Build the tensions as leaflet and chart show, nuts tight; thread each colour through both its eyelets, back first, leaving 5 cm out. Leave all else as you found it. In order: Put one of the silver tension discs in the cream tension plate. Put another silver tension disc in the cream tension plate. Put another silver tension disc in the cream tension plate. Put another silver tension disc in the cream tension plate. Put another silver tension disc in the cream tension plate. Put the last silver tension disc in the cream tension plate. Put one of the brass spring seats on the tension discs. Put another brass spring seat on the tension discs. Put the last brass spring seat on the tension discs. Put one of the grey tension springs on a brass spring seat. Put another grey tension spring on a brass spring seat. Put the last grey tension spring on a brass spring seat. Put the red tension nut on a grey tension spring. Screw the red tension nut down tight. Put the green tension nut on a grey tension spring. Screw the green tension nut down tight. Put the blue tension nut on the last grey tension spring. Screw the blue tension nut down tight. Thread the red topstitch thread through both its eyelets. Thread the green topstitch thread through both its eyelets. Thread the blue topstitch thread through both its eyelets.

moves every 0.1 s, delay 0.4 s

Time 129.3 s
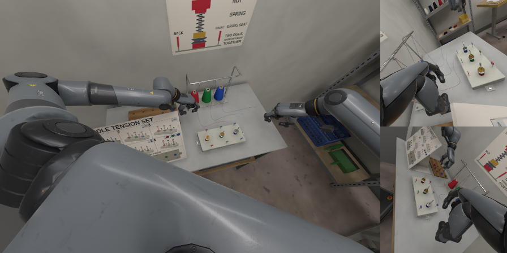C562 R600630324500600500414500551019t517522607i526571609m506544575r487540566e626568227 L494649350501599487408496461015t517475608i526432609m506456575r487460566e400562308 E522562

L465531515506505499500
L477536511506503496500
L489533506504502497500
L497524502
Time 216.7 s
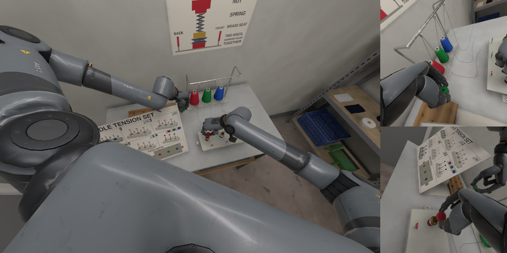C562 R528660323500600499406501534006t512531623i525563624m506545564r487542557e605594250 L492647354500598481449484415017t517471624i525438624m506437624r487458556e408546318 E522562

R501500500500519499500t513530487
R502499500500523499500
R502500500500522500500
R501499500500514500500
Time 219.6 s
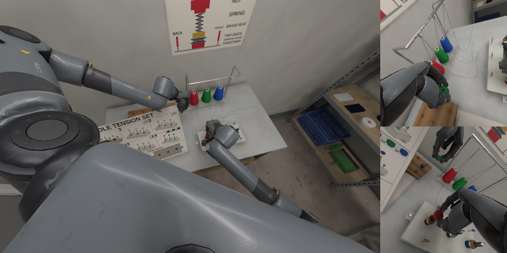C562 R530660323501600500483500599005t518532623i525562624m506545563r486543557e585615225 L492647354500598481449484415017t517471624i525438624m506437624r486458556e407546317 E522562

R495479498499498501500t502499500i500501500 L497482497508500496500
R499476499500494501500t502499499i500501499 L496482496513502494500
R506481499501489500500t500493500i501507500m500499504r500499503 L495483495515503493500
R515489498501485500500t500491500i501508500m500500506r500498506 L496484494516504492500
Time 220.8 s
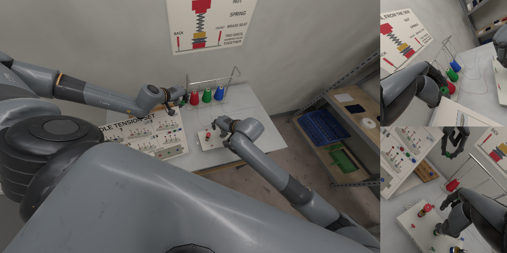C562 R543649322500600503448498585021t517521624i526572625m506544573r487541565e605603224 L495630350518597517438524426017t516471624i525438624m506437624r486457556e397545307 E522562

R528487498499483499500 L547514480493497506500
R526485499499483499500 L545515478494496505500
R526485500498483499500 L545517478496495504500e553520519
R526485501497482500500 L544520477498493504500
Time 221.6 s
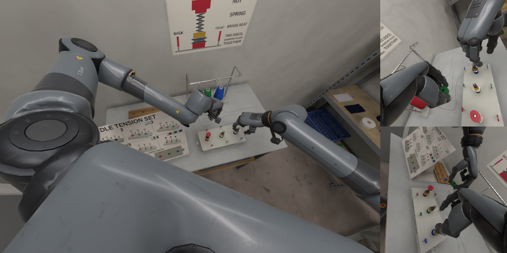C562 R568640320501600503412500548021t517521624i526572625m506544575r487540567e623576230 L536642335503600496437499423017t516471624i525438624m506437624r486457556e439561331 E522562

R501497500499498500500 L502516497e508509497
L498509500
L499503500
hold
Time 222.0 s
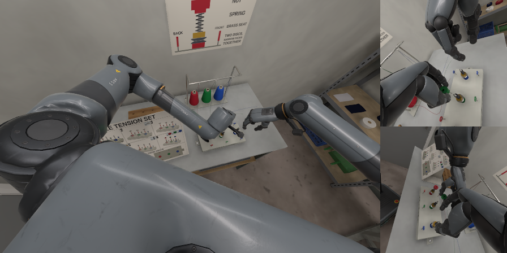C562 R576636321501600501404500530020t517521624i526572625m506544575r487540567e623573233 L548652327499600499448499415017t516471624i525438624m506437624r486457556e453573330 E522562

hold
hold
R500500500
L499500501
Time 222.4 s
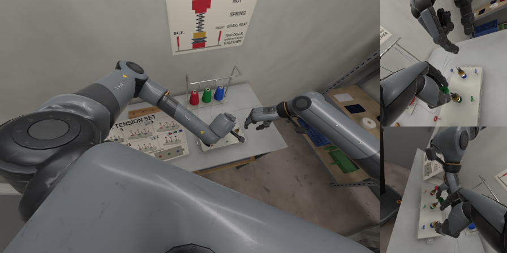C562 R577635321501600500404501529020t517521624i526572625m506544575r487540567e624573233 L549655326500600500448500414017t518471624i525438624m506437625r486457556e454574329 E522562

R500500500
hold
hold
L499501500
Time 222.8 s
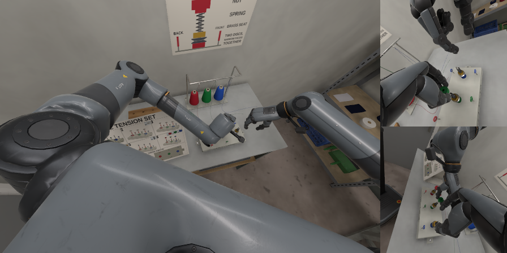C562 R577635321501600500404501529020t517521624i526572625m506544575r487540567e624573233 L549655327500600500448500415017t518471624i525438624m506437625r486457556e454574330 E522562

L499502500
L499505500
L499507499t500487497
L500507500
L500505500
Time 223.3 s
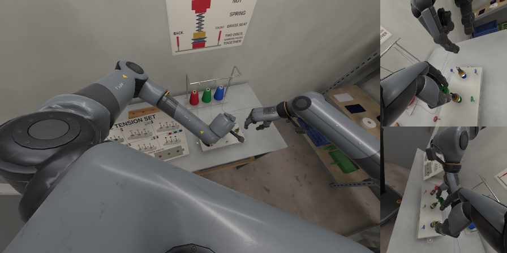C562 R577635321501600500404501529020t517521624i526572625m506544575r487540567e623573233 L548655327500600500448500415017t518471624i525438624m506437625r486457556e454574329 E522562

L500504500
L499505500
hold
Lt503486496i500505498
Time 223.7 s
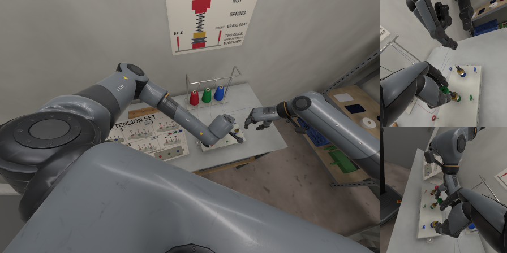C562 R577635321501600500404501529020t517521624i526572625m506544575r487540567e624573233 L548658327500600500448500415017t516471624i525439624m506437625r486457556e454575329 E522562

hold
hold
L500502500
L501501500
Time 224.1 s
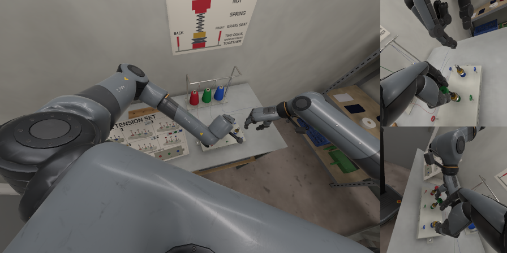C562 R577635321501600500404501529020t517521624i526572625m506544575r487540567e624573233 L549658327500600500448500415016t516471624i525440624m506437625r486457556e454576329 E522562

L501501501
L500501501
L498501501
L497501500
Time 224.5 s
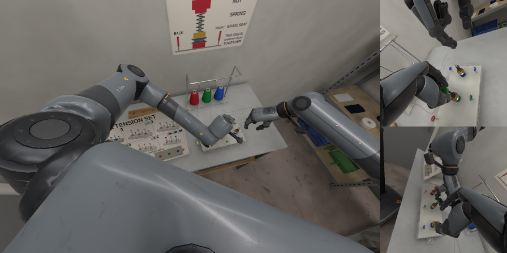C562 R577635321501600500404501529020t517521624i526572625m506544575r487540567e624573233 L549658327500600500448500415016t517471624i525439624m506437625r486457556e454576329 E522562

L498501499
L498501498
L499501497
L501501498
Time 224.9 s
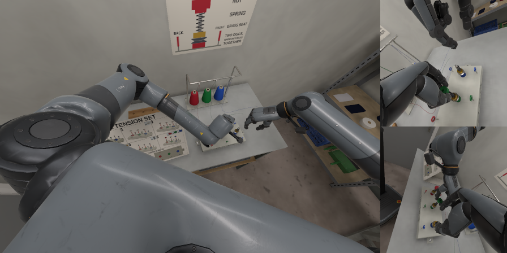C562 R577635321501600500404501529020t517521624i526572625m506544575r487540567e623573233 L548658327500600500448500415016t518471624i525439624m506437625r486457556e454575329 E522562

L502501498
L502501499
L502501500t500487497i500505499m500507497
L501501501
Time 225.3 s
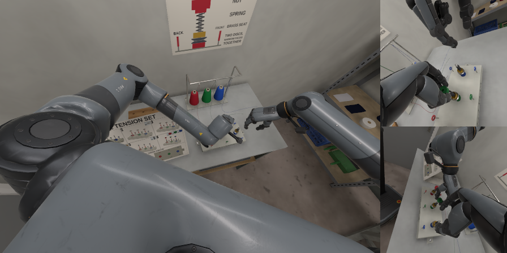C562 R577635321501600500404501529020t517521624i526572625m506544575r487540567e624573233 L548658326500600500448500414016t518471624i525439624m506437625r486457556e454576329 E522562

L500503501
L499504501
hold
hold
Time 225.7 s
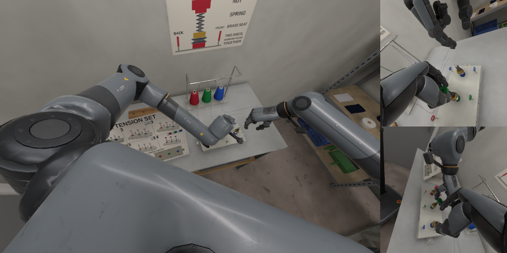C562 R577635321501600500404501529020t517521624i526572625m506544575r487540567e624573233 L549658327500600500448500415016t517471624i525439624m506437625r486457556e454576329 E522562

hold
L499501500
L500502500500503500500
L500502500500522500500e493484506
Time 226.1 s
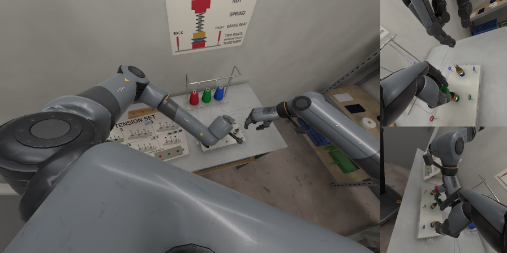C562 R577635321501600500404501529020t517521624i526572625m506544575r487540567e623573233 L548659327500600500448500415017t517471624i525439624m506437625r486457556e454576328 E522562

L500501500501543500500
L500500500500552500500e490466511
L500500499500554500500
L500500499500555500500
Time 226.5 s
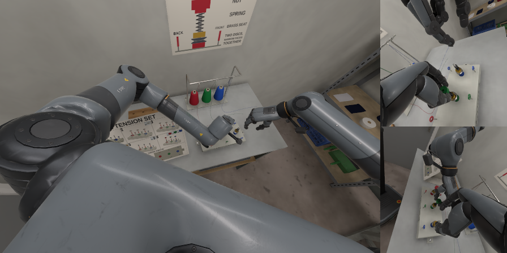C562 R577635321501600500404501529020t517521624i526572625m506544575r487540567e623573233 L548660326500600500437500422017t517471624i525439624m506437624r486457556e453574329 E522562

L500500499500555500500
L501500499499554501500
Re500500501 L501499499499551501500t501489497i500503499m500504498e552472496
R502500499 L501499500500532501500t500496499i500501500m500501500
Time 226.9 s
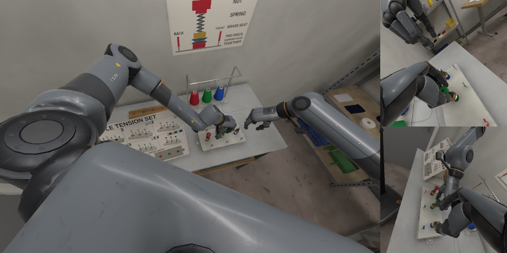C562 R577636321501600500404501529020t517521624i526572625m506544575r487540567e624573233 L549660326500600501400500491016t517472624i525440624m506438624r486457556e454559334 E522562

L501499500500512501500t499500500i500499500m500499500
Lt499501500i500498500m500498500
Lt500501500i500497500m500497500
Lt500501499i500497500m500497500
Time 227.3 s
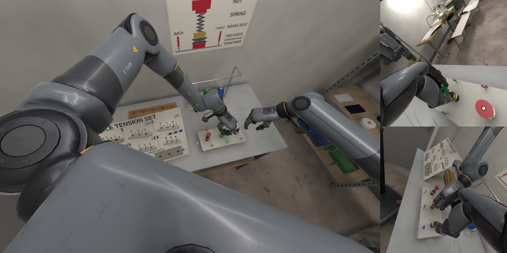C562 R577635321501600500404501529020t517521624i526572625m506544575r487540567e624573233 L548660326500600501416500554017t517473624i525440624m506438624r486457556e470547333 E522562

Lt500504499i501494500m500494500r500501502
R500500501 L500500500t500505499i501493500m500494500r500501505
Li501494501m500495501r500503507
R499500500 Lt500501500i500496501r500502507
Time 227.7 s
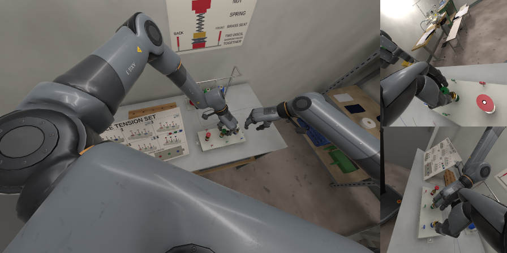C562 R577635321501600500404501529020t517521624i526572625m506544575r487540567e624573233 L548660326500600500417500556022t517475624i525437624m506436624r486457556e472547333 E522562

Lt500499500r500501505
Lt500498500r500500503
Lr500500502
hold
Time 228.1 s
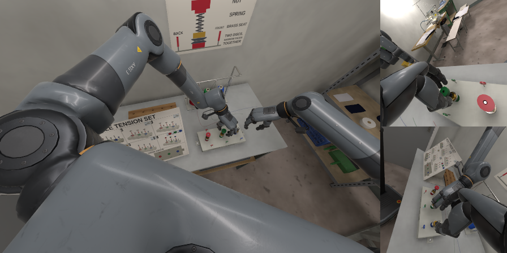C562 R577635321501600500404501529020t517521624i526572625m506544575r487540567e623573233 L548660326500600500417500556033t517480623i526430625m506429625r487460563e471547333 E522562

hold
L500490499
L499478500499499499500
L493468503496494498500
R497501500500499500500 L485465507493489497500
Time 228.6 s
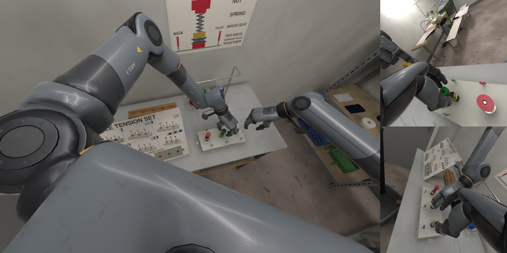C562 R577636321501600500404501529020t517521624i526572625m506544575r487540567e623573233 L548660326500600500417500556032t517478623i526429625m506429625r487460567e471547333 E522562

R486506504501494500500 L473470512493486497500
R473512508501488500500 L462478517494484497500
R461516511500484500500 L455489519495484498500
R455518513499482499500 L451496521496485498500
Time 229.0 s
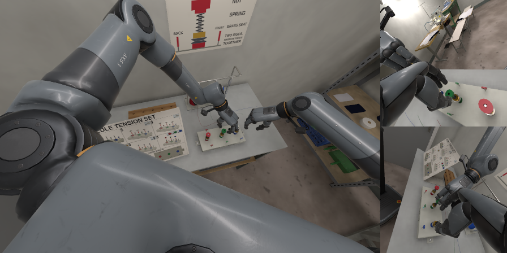C562 R576636321500600500404501528020t517521624i526572625m506544575r487540567e623574234 L545648327503600495413505548032t517478623i526429625m506429625r487460567e463539334 E522562

R454518513499481499500 L451502521498485499500
R458518511500482500500 L453505520500485500500
R473521506500487500500 L454506520501486501500
R490522502500493500500 L455507521502486502500
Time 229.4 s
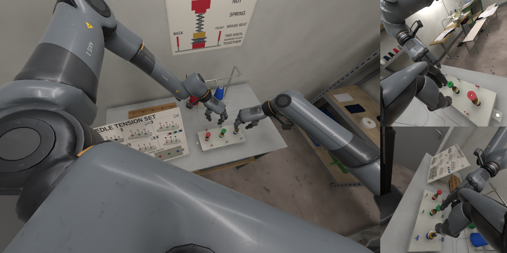C562 R561642325501600500400501506020t517521624i526572625m506544575r487540567e617580246 L527641335508599490404511526032t517478623i526429625m506429625r487460567e440535333 E522562

R499515499500497500500 L456509522502485503500
L458509524503485503500
R500500500501500500500 L459509526503484503500
R500500500 L458510528503484503500
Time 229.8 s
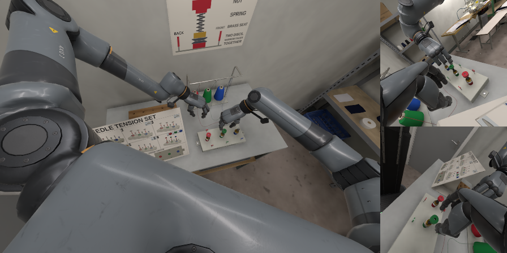C562 R549651328501600499401501486020t517521624i526572625m506544575r487540567e607586257 L507644344510599493401510504032t517478623i526429625m506429625r487460567e422537326 E522562

R499500500 L459511530503483504500
L463512532503483504500
L469514531501483503500
R501500500 L474518529500482502500
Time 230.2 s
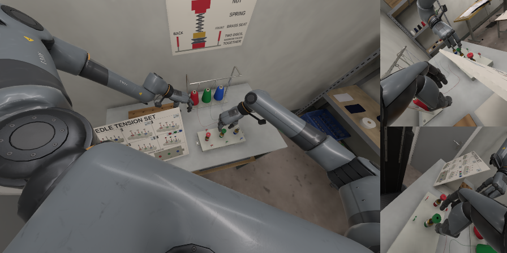C562 R549653329501600500401501485020t517521624i526572625m506544575r487540567e607586257 L488648355506600499402506481032t517478623i526429625m506429625r487460567e410539319 E522562

L482523522499483501500
L489528514498486500500
L495526507499492500500
L500521502500497500500
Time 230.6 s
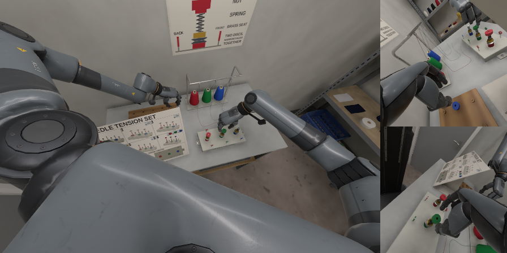C562 R549653329501600500401501486020t517521624i526572625m506544575r487540567e607586257 L474655369502600501410502456032t517478623i526429625m506429625r487460567e405545316 E522562

L501512500
L501504499
hold
hold
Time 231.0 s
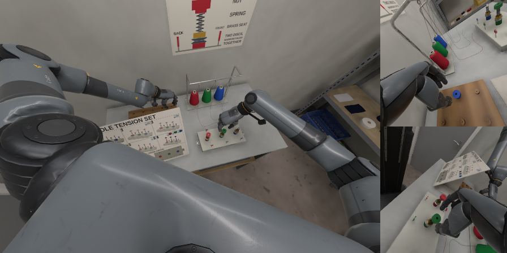C562 R549653328501600500401501486020t517521624i526572625m506544575r487540567e607586257 L470665373501600499417501444032t517478623i526429625m506429625r487460567e406556315 E522562

hold
hold
hold
L501500501
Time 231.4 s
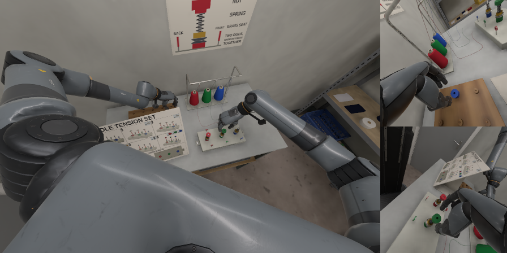C562 R549653329501600500401501486020t517521624i526572625m506544575r487540567e607586257 L471667372501600499417501444032t517478623i526429625m506429625r487460567e405557315 E522562

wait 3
R501508500 L502508496
R501515500499500501500 L504517493501499501500
R500516500 L503520493
R501513502 L502519496500499501500
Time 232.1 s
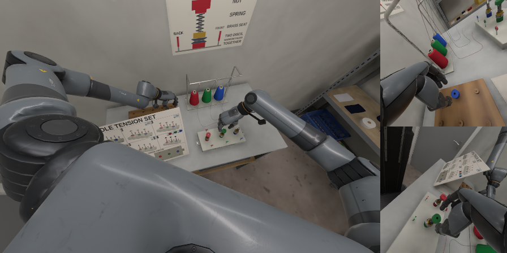C562 R549653329501600500401501486020t517521624i526572625m506544575r487540567e607586257 L471667373501600499417501444032t517478623i526429625m506429625r487460567e406557315 E522562

R506508511 L501516499
R511503519 L501512500t500498500i500504500m500503500
R518500515 L500506500t500496500i499506500m500505500
R523500505e505493502 Lt500496500m500506500
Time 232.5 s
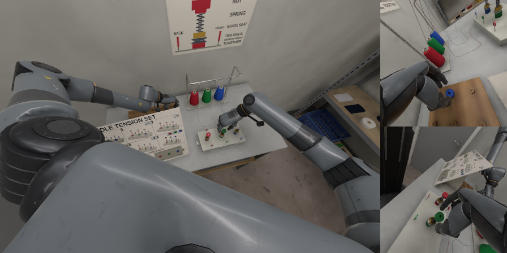C562 R549658329500600499401500486020t517521624i526572625m506544575r487540567e604588258 L472673370500600500418500443032t517478623i526429625m506429625r487460567e406565313 E522562

R522500493i500496499 Lt500496500i499506500m500506500
R519501482i499494499 Lt500496500i499506500m500506500
R509501473i500496499 L502498498i499506500m500506500
R497502473i500502500 L502498498t500501500i500500499m500503499
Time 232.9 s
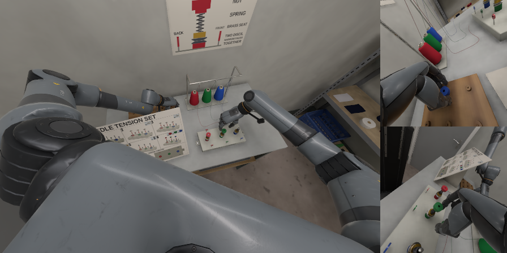C562 R555660334500600499401499486022t517521624i526576626m506544575r487540567e603587261 L472678370500600500418500443026t517475623i525434625m506433625r487460567e407568312 E522562

R485502483i500503501 Lt500495499i500503499
R478500495i500503501 L498501500t501490497i500505498m500504497r500500497
R479500506 L497501501
R485500514 Lt501490498r500500497
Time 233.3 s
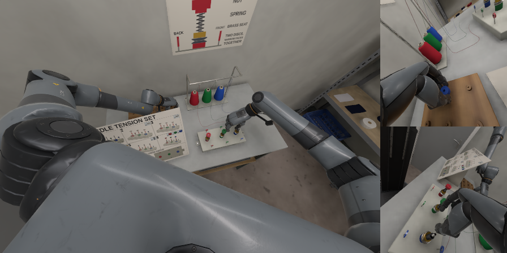C562 R560660328500600499401500486019t517521624i525568624m506544575r487540567e608586254 L472678370500600500418500443019t517474624i525438626m506438625r487460567e406568313 E522562

R495499519 Lr500500497
R504499519 Li500506499r500500497
R505499513 Lr500500497
R504500505i499495499
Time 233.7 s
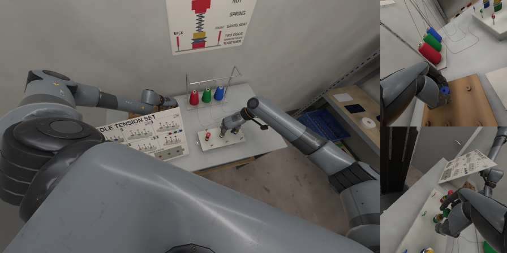C562 R552660327500600499401500485021t517521624i526572625m506544575r487540567e606588257 L472678370500600500418500443018t517472623i525439625m506438624r487460564e407568312 E522562

Ri499495499 Lm500505499r500500497
Ri500495499
Lt501489497i499507497m500506498r500499498
R503500499i499495499 L500499500t501488497i499508497m500507497
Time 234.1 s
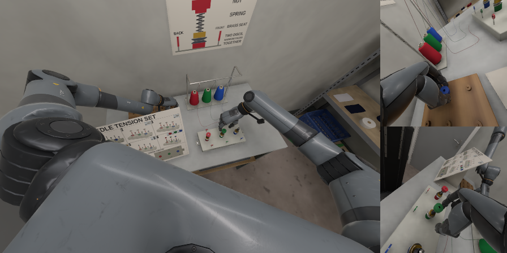C562 R552660334500600499401500486022t517521624i526575625m506544575r487540567e602587261 L472678370500600500418500443017t517472623i525438625m506438624r487460561e407568312 E522562

R511500500 L501492500r500499499
R519500500i499495499 L501483499r500499499
R521500492i499494499 L501473497499499499500r500499499
R518501482 L502464495497497498500
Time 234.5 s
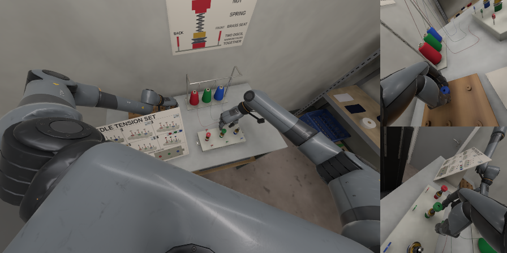C562 R552660334500600499401500486021t517521624i526574625m506544575r487540567e602587261 L472677370500600500418500443017t517472623i525439625m506438625r487459558e407568313 E522562

R507501477i500500501 L505456489495494497500
R496501477i500503501 L509454482493492497500
R484500485i500505501 L516461476492490498500t502489497i499507498m500506498r500499499
R479500495e499500501 L524470472491489500500t502487497
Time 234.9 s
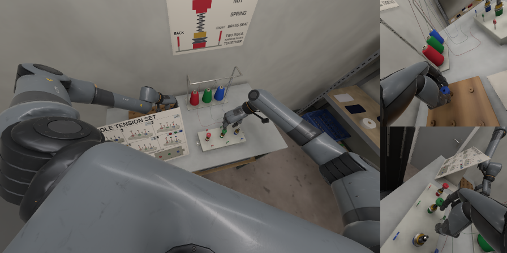C562 R559659332500600499401500486018t517521624i525568624m506544575r487540567e606587257 L472669370501600499418500442017t517472623i525439625m506438625r487458557e404558312 E522562

R480500506i500502500 L534480471492490502500
R485500515 L543486473494491503500
R496500519 L548491476496492503500
R506500520 L549493480497494503500
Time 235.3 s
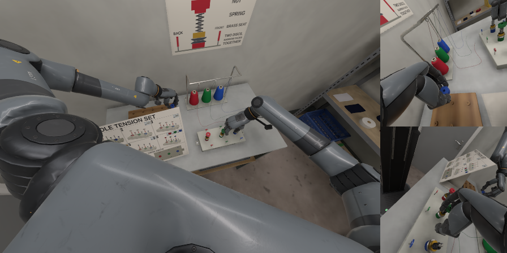C562 R556660326500600499401500486020t517521624i526571625m506544575r487540567e608587254 L478651362505599489427497432017t517472623i525439625m506438625r486458556e401545311 E522562

R515500515 L541495485498496503500
R522500507i500495500 L531496490499497502500
R522500494i499493499 L517498494
R519501482i499491499 L507499497
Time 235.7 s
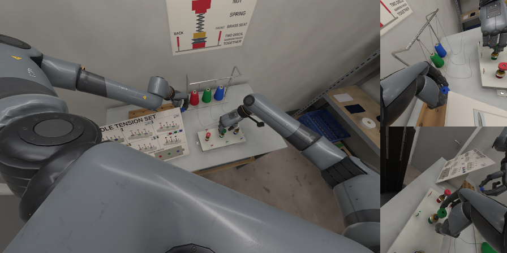C562 R551660331500600499401500485022t517521624i526576625m506544575r487540567e603588260 L496645350503598482437488423017t517472623i525439625m506438625r486457556e407550317 E522562

R509501473i499495499 L502498497
R497502473
R485502483i500502500
R479501496i500503501 L498501502
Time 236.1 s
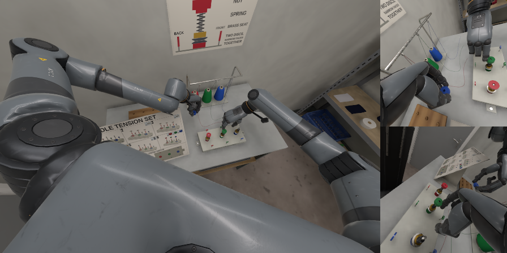C562 R559659333500600499401500487020t517521624i526570625m506544575r487540567e606586257 L507644346501598480440485421017t517472623i525439625m506438625r486457556e412553319 E522562

R480500507i500503501
R485500515
R496499519i500501500
R506500519
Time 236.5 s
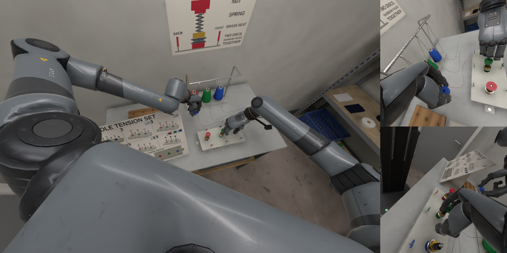C562 R556660326500600500401500486019t517521624i526569624m506544575r487540567e607588255 L507644346501598481440485421017t517472623i525439625m506438625r486457556e412553321 E522562

R516500514
R522500507e504493503
R523500495i499492499
R520501483i499490499
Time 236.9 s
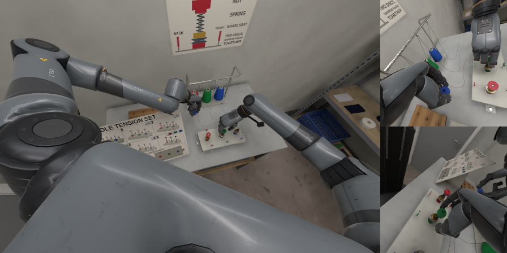C562 R551660331500600499401500485022t517521624i526575626m506544575r487540567e603588260 L507644346501598481440485421017t517472623i525439625m506438625r486457556e412553320 E522562

R510501473i499493499 L502498497
R498501473
R486501483i500502500
R479500495i500503500
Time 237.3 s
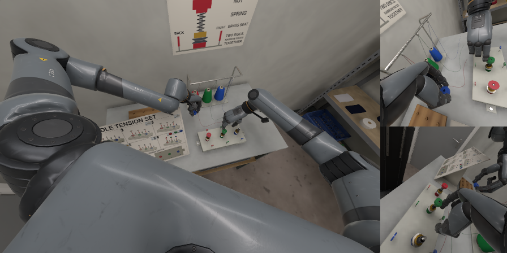C562 R559659333500600500401500486020t517521624i526571625m506544575r487540567e606586257 L507644346501598480440485421017t517472623i525439625m506438625r486457556e412553319 E522562

R479501507i500503501
R484501515
R496500519i500501500 L500500500
R507499519
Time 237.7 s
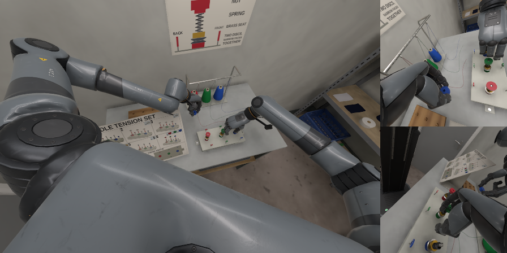C562 R556659326500600500401500486019t517521624i526569624m506544575r487540567e608587255 L507644346501598481440485421017t517472623i525439625m506438625r486457556e411553321 E522562

R515499514
R521500506i499495499
R523500494i499492499 L501500500
R521501483i499490499
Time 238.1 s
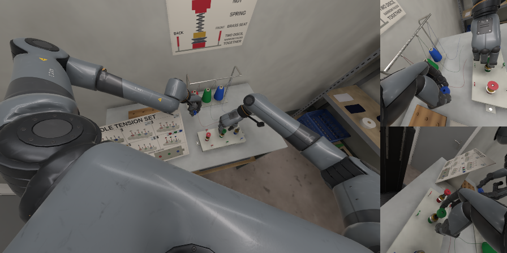C562 R552660332500600499401500485022t517521624i526576626m506544575r487540567e603588260 L507644346501598481440485421017t517472623i525439625m506438625r486457556e412553320 E522562

R511502473i499491499 L503499497
R499500472
R495500483i500501500
R496500496i500503501 L498500501t500487496
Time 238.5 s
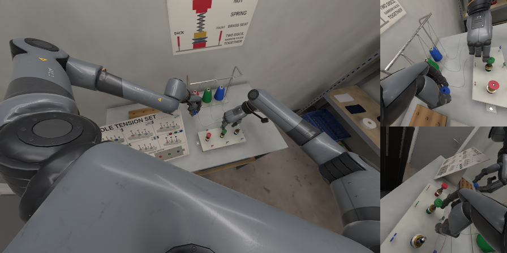C563 R559659333500600500401500487021t517521624i526573625m506544575r487540567e606587256 L507644346501598480440485421017t517472623i525439625m506438625r486457556e412553319 E522562

R498501502i500504501 L497501503
hold
Lt501492498i500505499m500505498
Ri500501500
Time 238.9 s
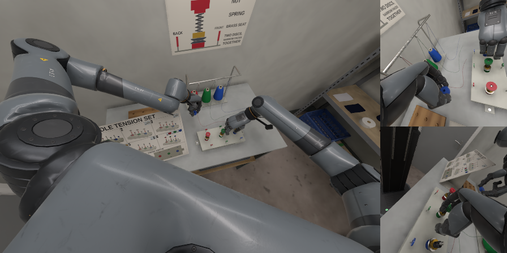C562 R559659326500600500401500486019t517521624i525568624m506544575r487540567e608587254 L507644347501598481440485421017t517472623i525439625m506438625r486457556e411553321 E522562

R501499498 L501499497
R500499499 L500499498t501491498
R500499500e502496501
hold
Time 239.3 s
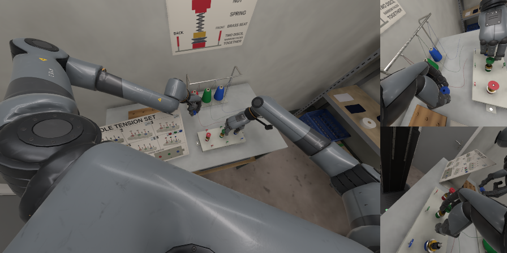C562 R559660326500600499401500486020t517521624i526572625m506544575r487540567e608587253 L507644346501598480440485421017t516472623i525439625m506438625r486457556e411553320 E522562

hold
hold
R491500497
R481500498
